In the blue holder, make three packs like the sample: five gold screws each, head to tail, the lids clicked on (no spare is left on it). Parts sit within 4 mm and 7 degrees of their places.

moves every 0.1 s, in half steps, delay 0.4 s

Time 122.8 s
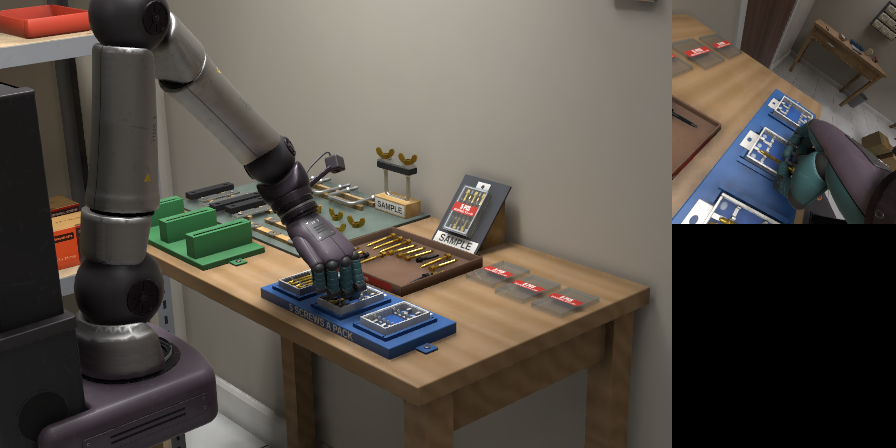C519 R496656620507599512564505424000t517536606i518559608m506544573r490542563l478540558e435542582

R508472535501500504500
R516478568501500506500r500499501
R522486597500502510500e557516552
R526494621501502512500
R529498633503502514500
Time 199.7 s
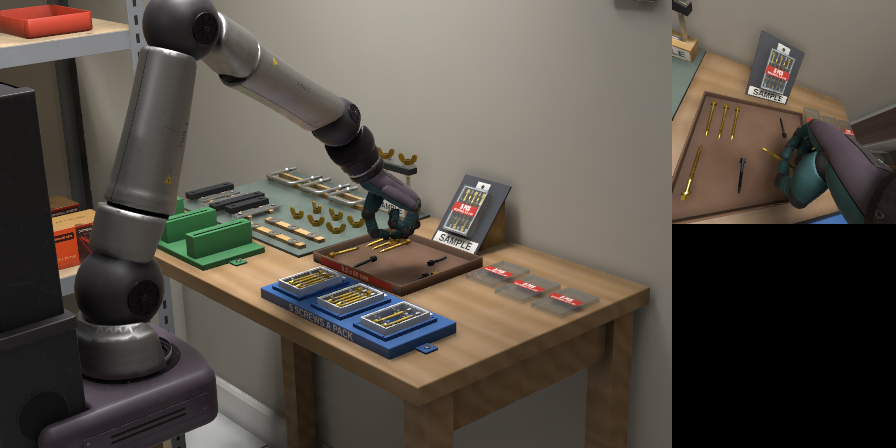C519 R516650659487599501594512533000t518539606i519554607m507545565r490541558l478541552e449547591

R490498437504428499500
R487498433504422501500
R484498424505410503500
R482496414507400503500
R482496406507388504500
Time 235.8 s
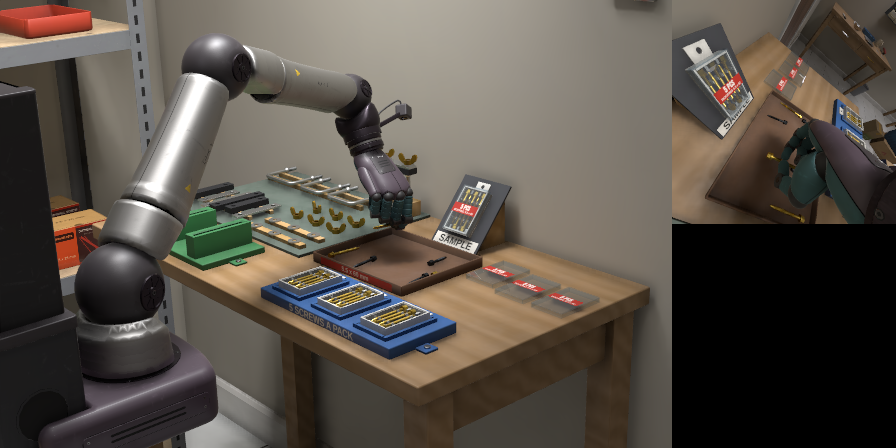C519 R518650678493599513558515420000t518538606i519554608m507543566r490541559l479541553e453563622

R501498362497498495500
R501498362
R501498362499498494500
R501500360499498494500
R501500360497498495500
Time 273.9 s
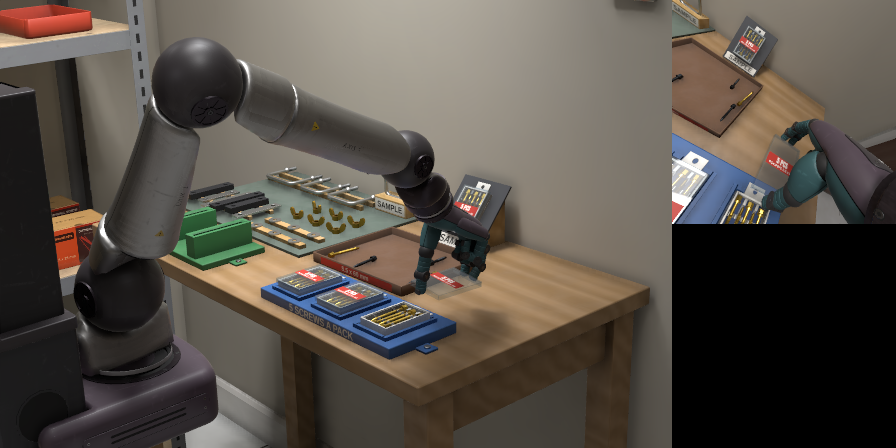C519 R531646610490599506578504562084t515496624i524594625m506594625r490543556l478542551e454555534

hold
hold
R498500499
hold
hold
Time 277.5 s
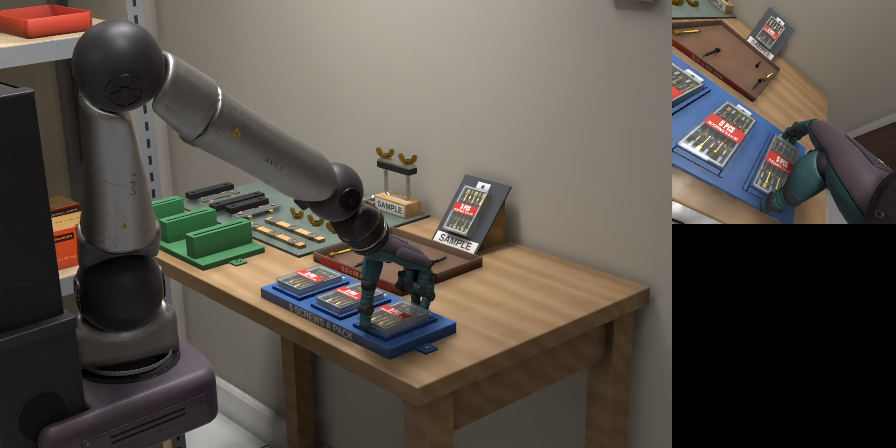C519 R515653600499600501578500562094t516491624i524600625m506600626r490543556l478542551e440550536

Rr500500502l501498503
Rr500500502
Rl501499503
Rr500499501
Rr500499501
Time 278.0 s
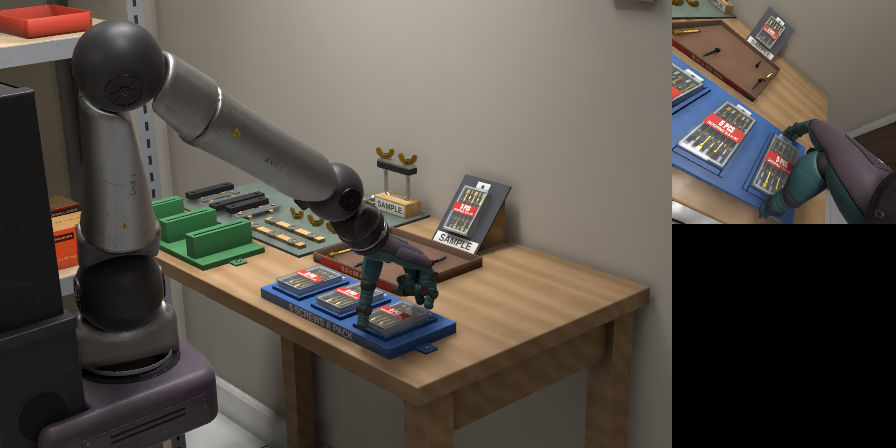C519 R515653601499600501578500562096t515488623i523606624m506606625r490541563l478540556e440550536

Rr500499501
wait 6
R498498500
R498492500
R498484500
R498472500e486506483
R496466501500498502500e499530441
R498464499500496502500e526576381
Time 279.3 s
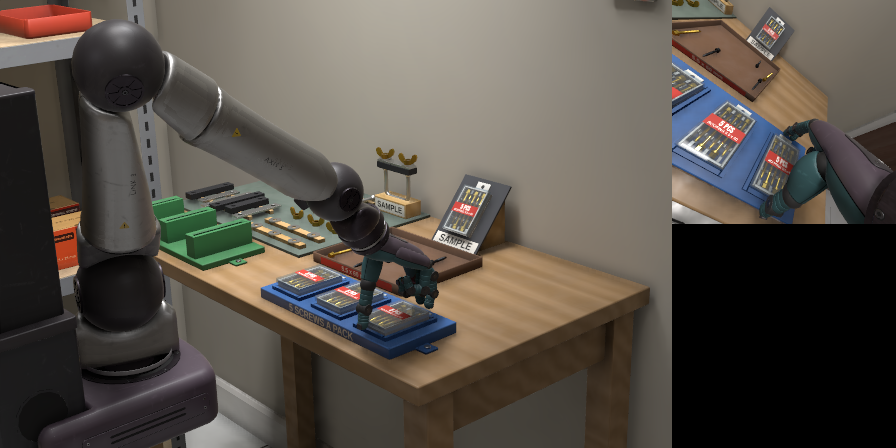C519 R515653601499600501578500562096t515488623i523606624m506607625r490540566l479539559e439550536

R508462490500500498500e542602361
R516460482e534588390
R525466474e521564430
R526476469498502499500e514546454
R521488475e509534469
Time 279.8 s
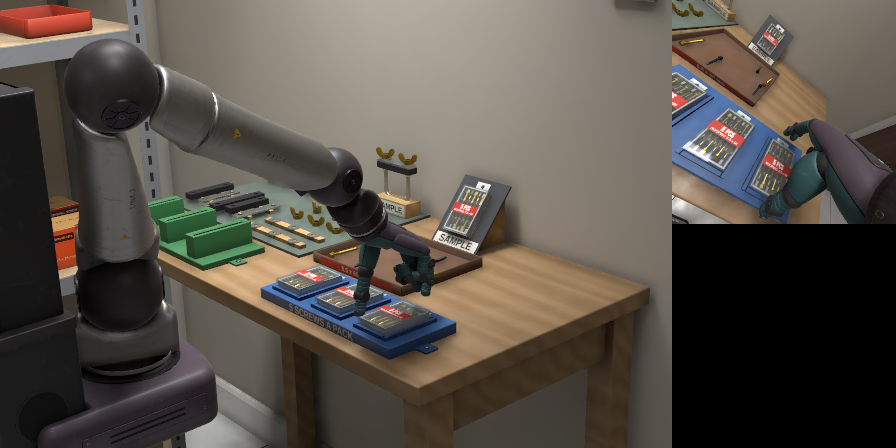C519 R515647601498600501577501564096t515488623i523606624m506607625r490540566l479539559e441559522

Re506520482
R505498495
hold
hold
hold
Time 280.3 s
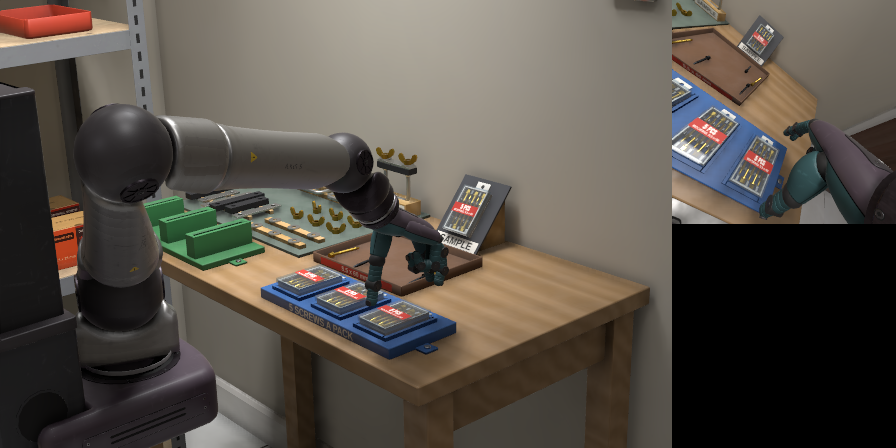C519 R519642596499600501578500562096t515488623i523606624m506607625r490540566l479539559e444569511

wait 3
Rt501500500
Rt516508503i501506498m500503500r500500501
Rt547537497i501515493m500516497r499500517l500499504
Rt559568480i503529481m499526493r496527549l496507529
Rt539588460i502528479m498534485r491579546l488542544
Rt497581455m498526484r493598515l477574525
Rt478551470i501509491m499514490r496576483l482572498
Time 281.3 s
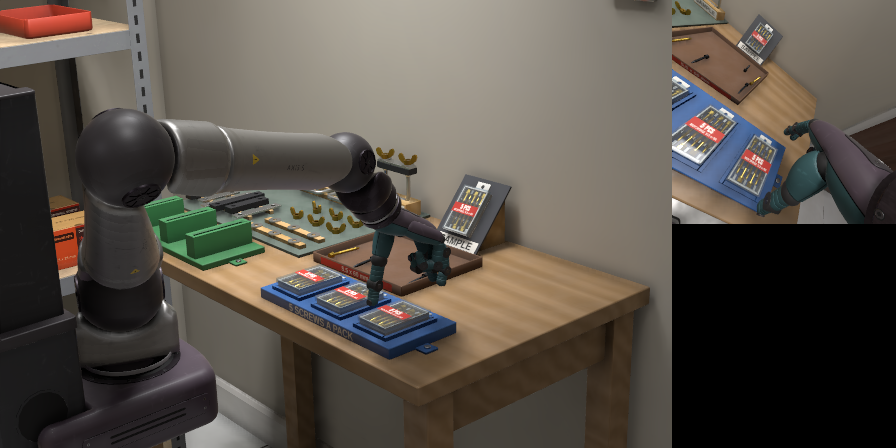C519 R519642595499600500578500563096t535498625i524613621m506612625r490539570l479538560e444569511

Rt485519490i501504495m500510490r501523488l495539487
Rt495501501i497495504m500498501r501503497l501512492
Rt496486510i491466521m499461519r501475514l502497502
Rt487473512i491433524m500411508r504434510l507462513
Rt475461506i496424512m502406470r506410476l515428495
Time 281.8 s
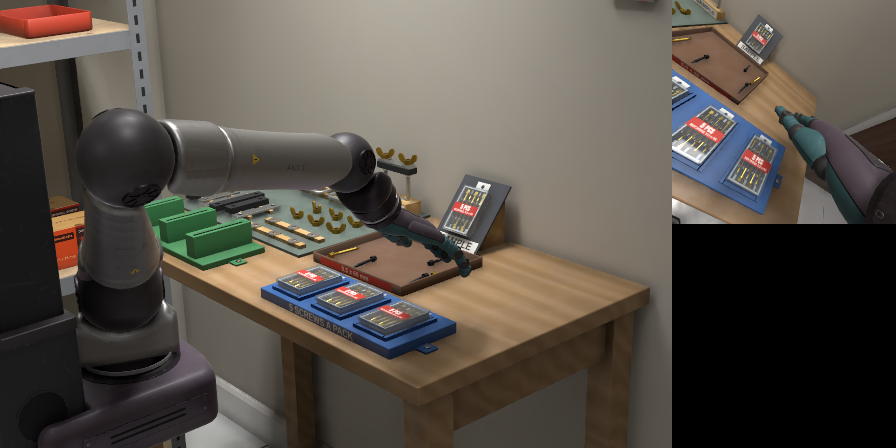C519 R519642595499600500578500563029t561600576i526638603m504649606r482639604l458615592e444569511

Rt469459495i499451501m502439450r506432452l516432467
R500498502t477471492m502480463r503472454l505463458
Rt487485494i500492498l505492473
Rt493495497i500497499m500499496r500500492l504500494
R497502503t497498498i500497499l501500497
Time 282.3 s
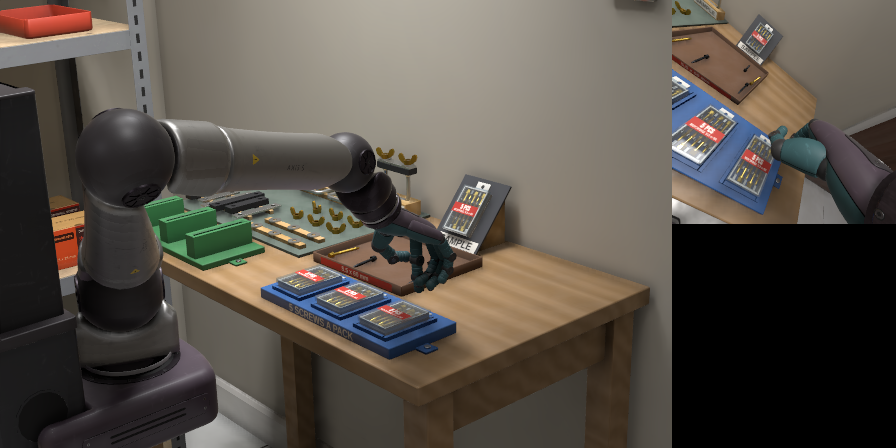C519 R519642595499600500578500563000t536562587i517556627m506547589r489544589l472547588e444569511

R487508515500500498500t498498499i500498500
R478518528
R476532530
R483542522
R491542512
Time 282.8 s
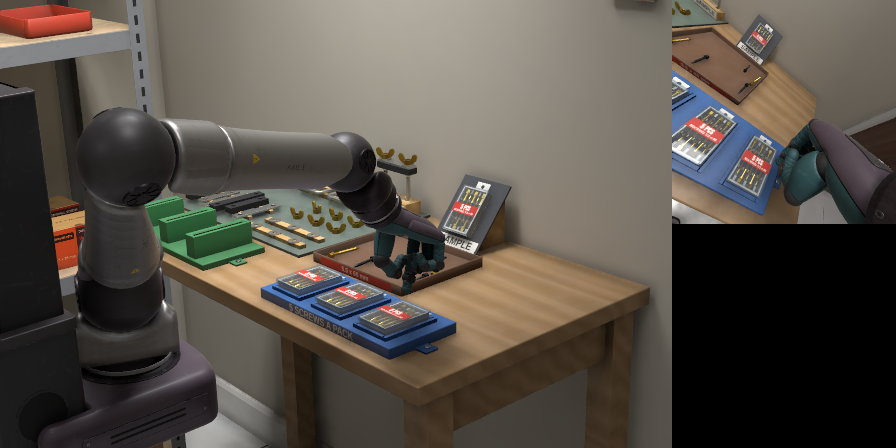C519 R519642596500600500578500562000t522545580i517550625m506543574r490540566l478539560e444568511

R495534505
R497528503500500498500
R498524500e509494510
R500522500
R498528499i500502501
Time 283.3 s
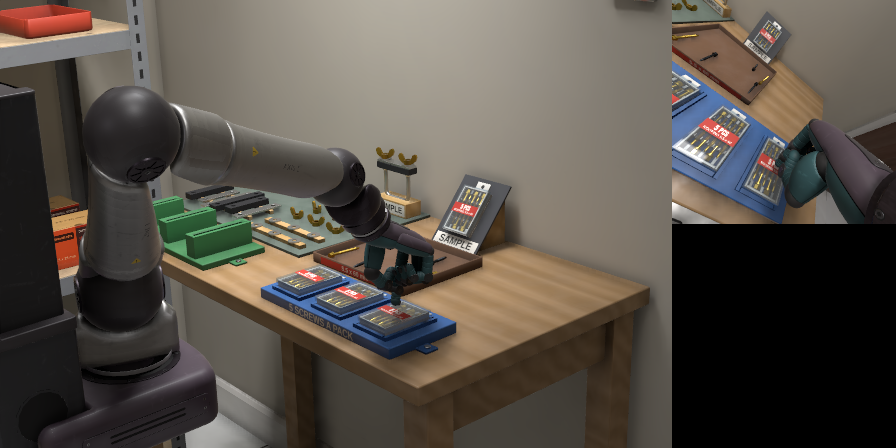C519 R516649600500600500578500563000t521544580i517547624m506543574r490540566l478539560e446564517

R497532497
R495534495
Ri499506502
hold
hold
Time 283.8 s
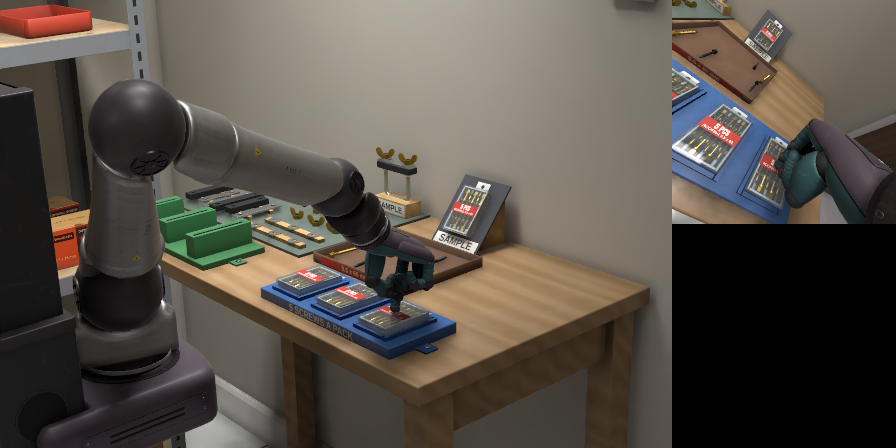C519 R517651601502600501578498563000t521544580i518543623m506543574r490540566l478539560e447563518

Ri498508503
Ri498509503
Ri498510504
R490526494i498511504
R490516494i498511504
R490502494i498512504
R493490496i498512504
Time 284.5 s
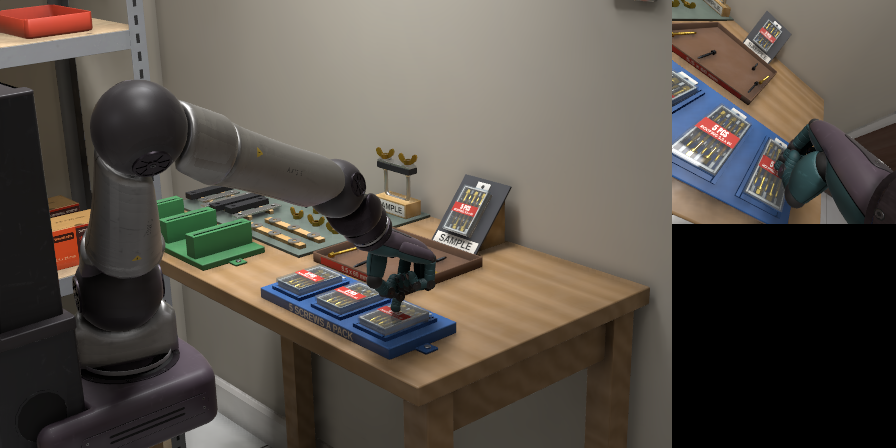C519 R517651601502600502578497563000t521544580i518542622m506543574r490540566l478539560e448563518

R490480502i498513503
R485472516
R471472535i500499500
R453480556
R439492574i501495499e488452562
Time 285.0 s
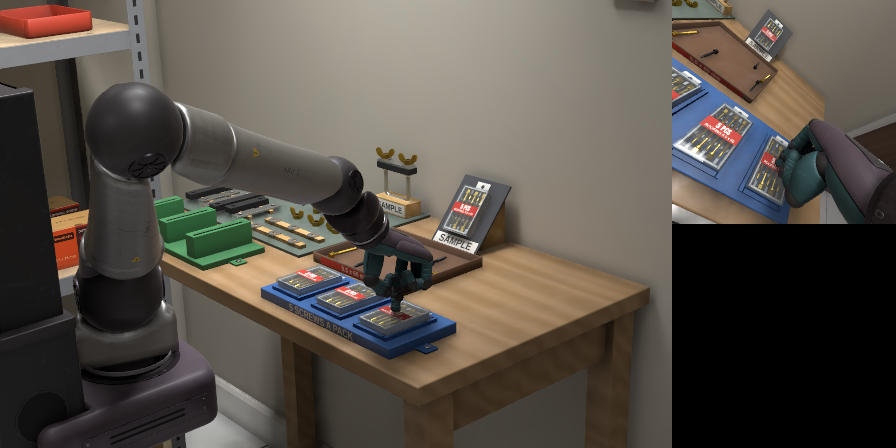C519 R516650601501600500578499562000t521544580i516553626m506543574r490540566l478539560e446563517

R433498583i501494498
R437506576
R450516561
R468522538
R482524521i500502501
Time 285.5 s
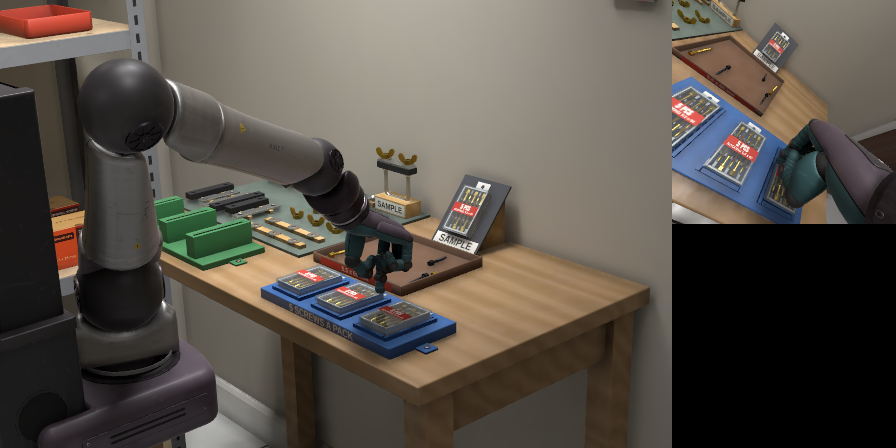C519 R507646612501600500578499562000t521544580i517549625m506543574r490540566l478539560e443556526

R494524508
R496522501
R500522498
R498526499
R497530497i499503501
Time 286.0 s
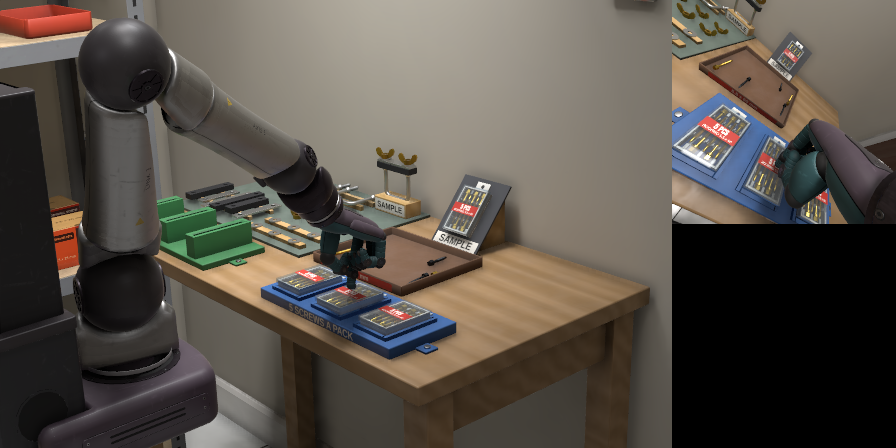C519 R501650620501600500578500562000t521544580i518547624m506543574r490540566l478539560e441549539

R495534495
R492534494
hold
hold
Ri498511504
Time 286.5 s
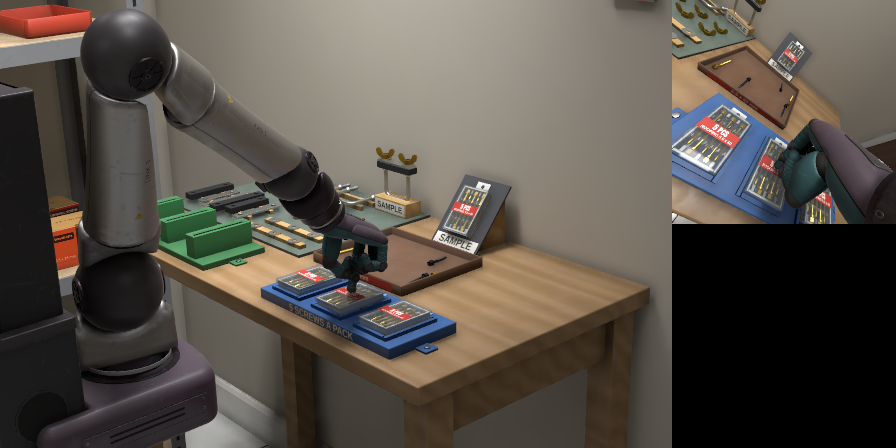C519 R502651621502600501578498563000t521544580i518542622m506543574r490540566l478539560e441548542

Ri498512504
Ri497513505
Ri497515505
R488522493i497515505
R488510491i497514505
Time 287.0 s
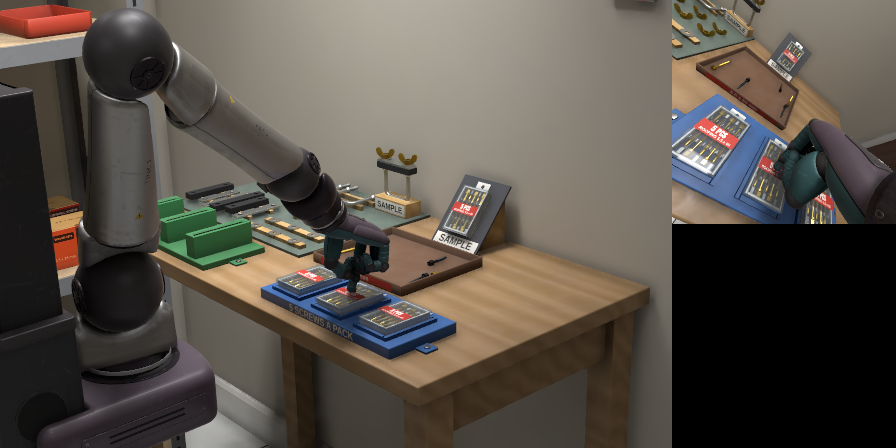C519 R502651621502600502578498562000t521544580i518541622m506543574r490540566l478539560e442548542

R488496493i497515505
R489484496i497514504
R487476507i498513503
R479472523i498509502
R461476546i500497499e503494512
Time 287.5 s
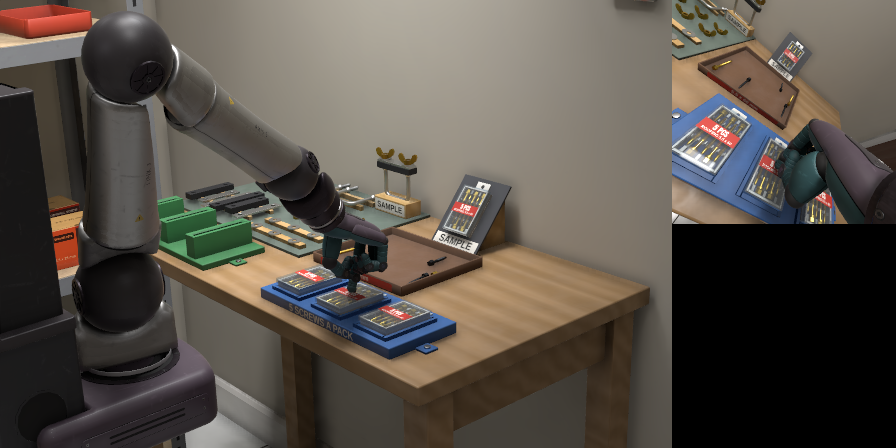C519 R501651620501600501578499562000t521544580i517546624m506543574r490540566l478539560e441549540

R445486566i501493498e501484539
R436494578e494476565
R434502579i501496499
R443510566
R458518549i500499500
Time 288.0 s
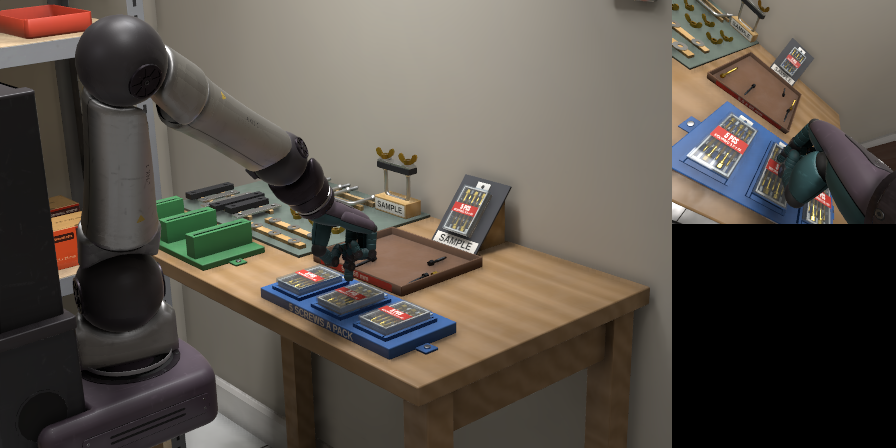C519 R495647626501600500578499563000t521544580i516552626m506543574r490540566l478539560e441548540

R476524528
R489526513
R497524505
R500522500
R499526496
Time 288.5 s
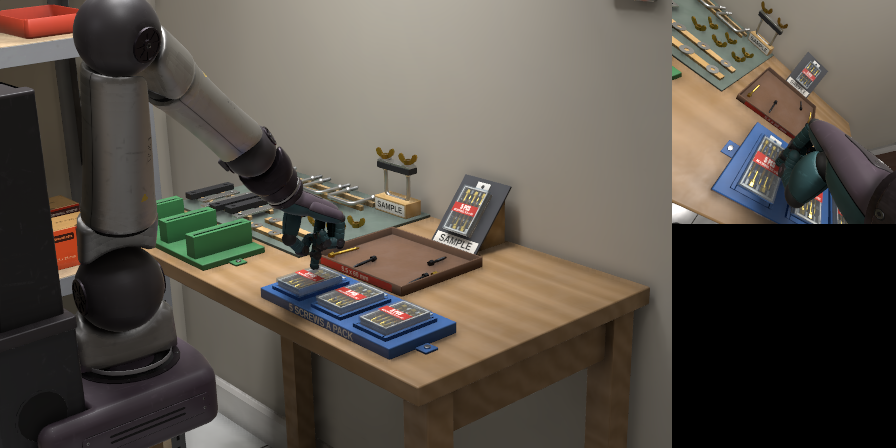C519 R485649639501600499578500562000t521544580i517548625m506543574r490540566l478539560e435543556

R497528497e469496552
R495532495i499503501e475498545
R490534492i499508503e483500535
Ri498511504e485500526
R501502504500500500500e500500500
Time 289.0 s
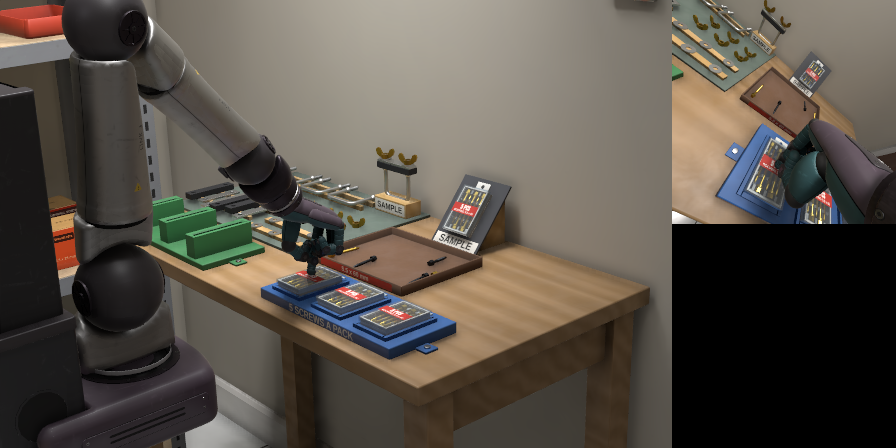C519 R486651640501600501578499562000t521544580i518542622m506543574r490540566l478539560e431541565

Ri497515506e500500498
R499502502i497517506
Ri497517506
Ri497518506
Ri497519506
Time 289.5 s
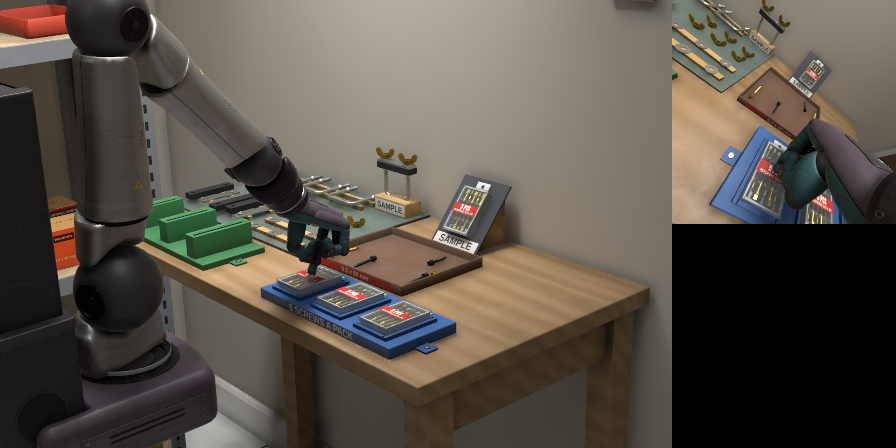C519 R488652642500600501578499562000t521543581i519538620m506543574r490540566l478539560e433542566

R499500496i497520506
R499490496i497518505
R499482496i497519505
R499474496
R500470498i499504501
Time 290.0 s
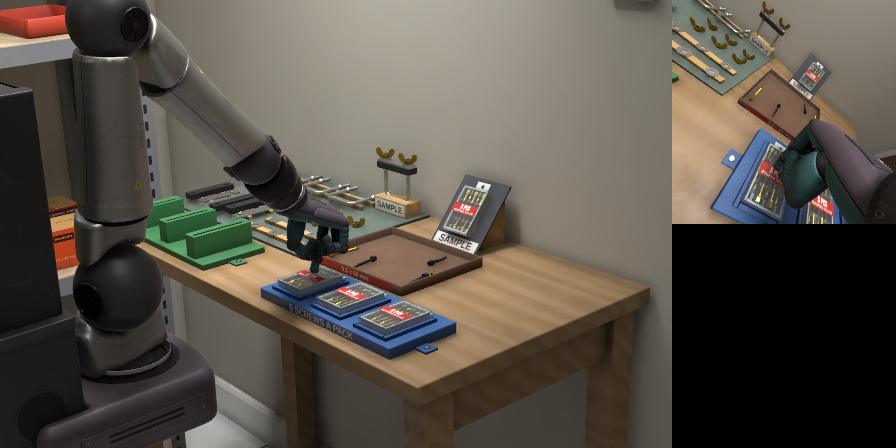C519 R487651642501600502578498562000t521544580i518542622m506543574r490540566l478539560e432541567

R496454501i501493499
R494422508i501490498e558526403
R484390518i502490498e574536393
R473376533i501494498
R459388546
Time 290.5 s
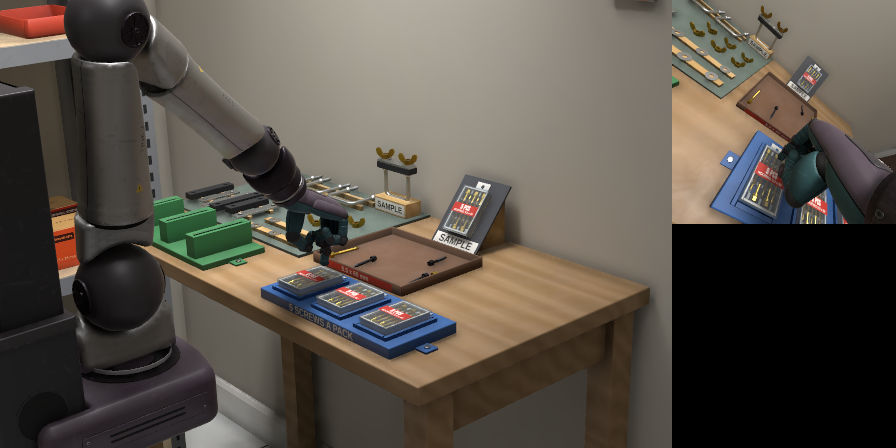C519 R487646642501600501578498562000t521544580i515559627m506543574r490540566l478539560e434542560

R453422554
R456454551
R469480534i500502501
hold
hold
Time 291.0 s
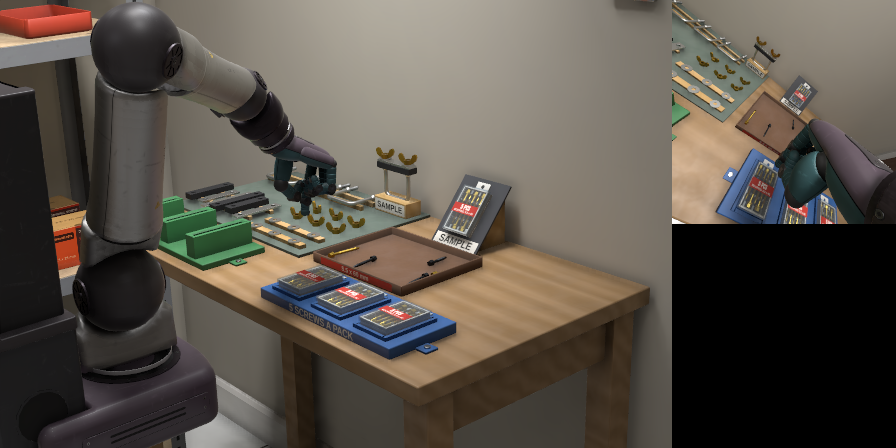C519 R482625649502600501578498562000t521544580i518546624m506543574r490540566l478539560e443547547

hold
hold
hold
hold
R503500497
R503500495
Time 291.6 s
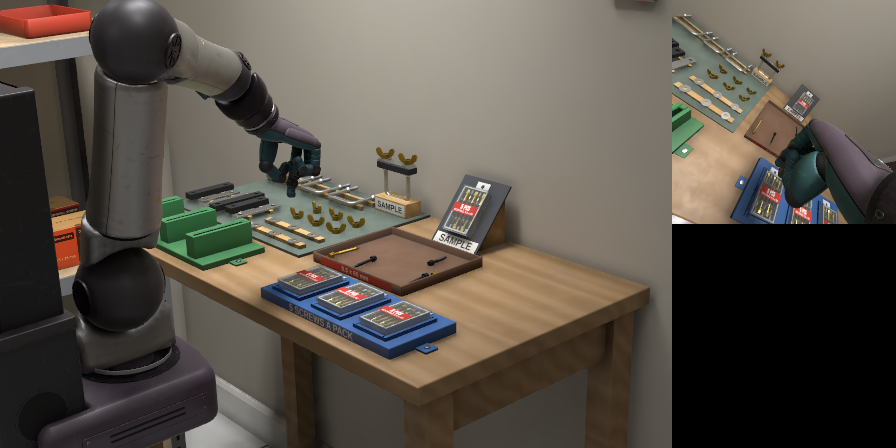C519 R478623654501600501578498562000t521544580i518548625m506543574r490540566l478539560e442545550

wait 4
Rt500500505i499506502m500500502
Rt498495525i499523504m499502517r500498509l501499503
Rt496473542i501538504m498521540r499503531l501497520
Rt494449536i502545500m498545545r498534552l497518544
Rt496452518i504538496m499554532r498562544l494554542
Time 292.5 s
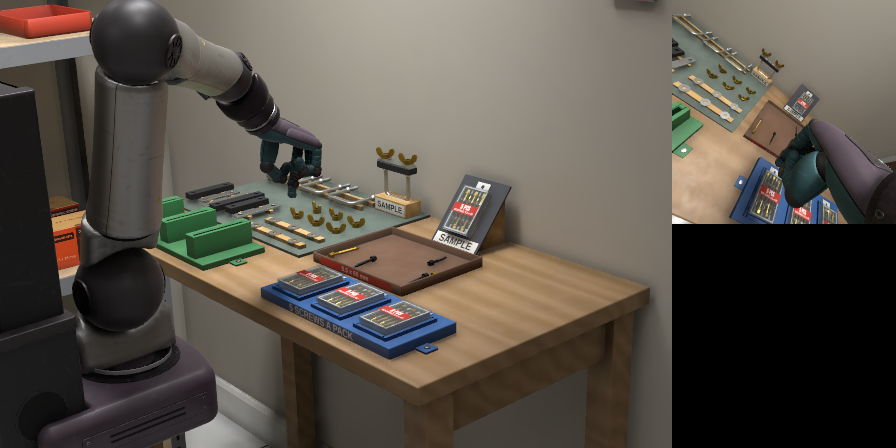C519 R478623653501600501578498562000t521544580i518548625m506543574r490540566l478539560e443545550

Rt498468501i503523495m500537512l492564521
Rm500523501r499534503l497542500
Ri501503499r500515498l501516495
Rl501508496
Rt500499500
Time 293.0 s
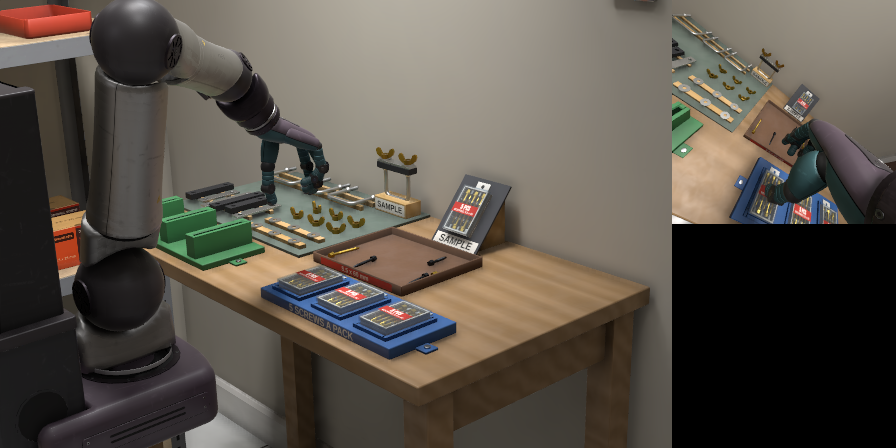C519 R478623653501600501578498562085t515496625i520600626m504591626r488583623l473572610e443545550

hold
hold
hold
hold
hold
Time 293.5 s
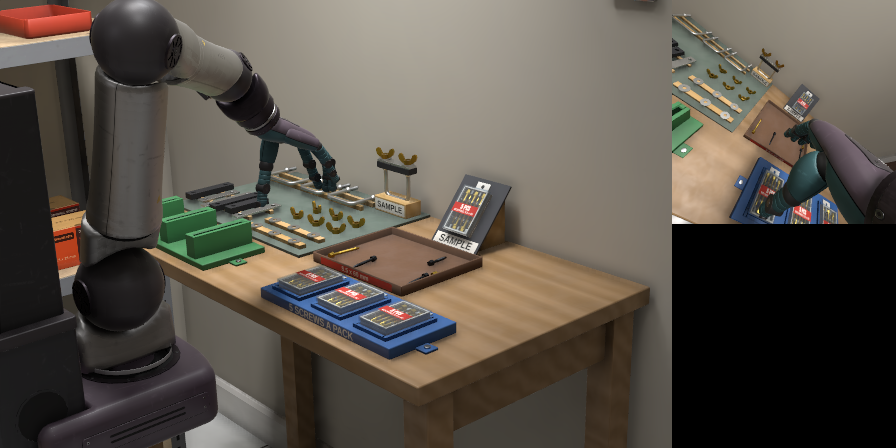C519 R478623653501600501578498562096t515488623i521605625m504606625r488607622l472603603e443545550

hold
hold
hold
hold
hold
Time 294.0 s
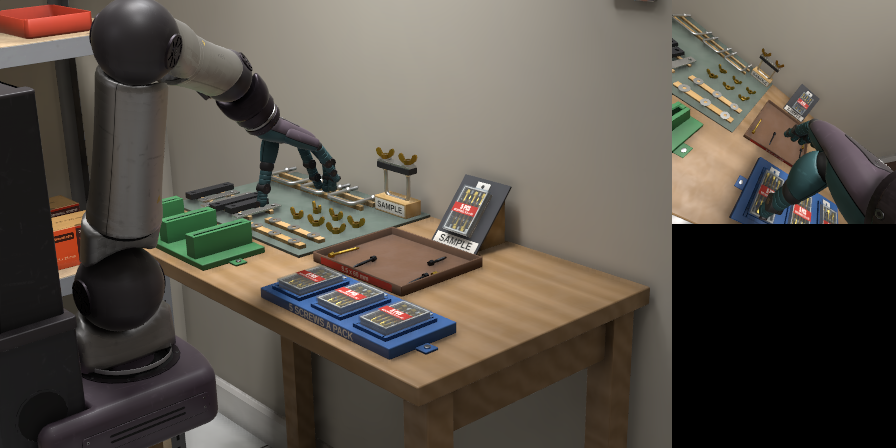C519 R478623653501600501578498562096t515488623i521605625m504606625r488607622l472604603e443545550

hold
hold
hold
hold
hold
